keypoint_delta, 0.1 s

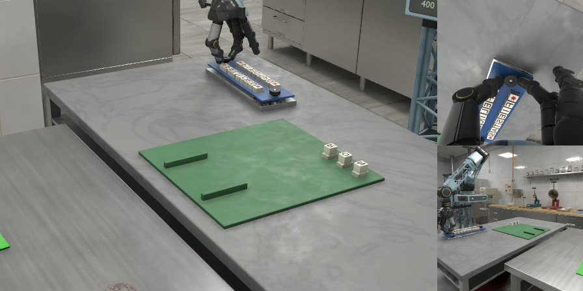R 34 642 2007, 0 100 0, 68 0 73, 27, tips 0 -25 175, 30 94 177, 0 25 178, -30 103 174. Camera 702, 1 42 91, 100 -2 0

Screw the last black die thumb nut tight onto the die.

R500497501515501486486500514t500499500i500504498m500500499r500502499
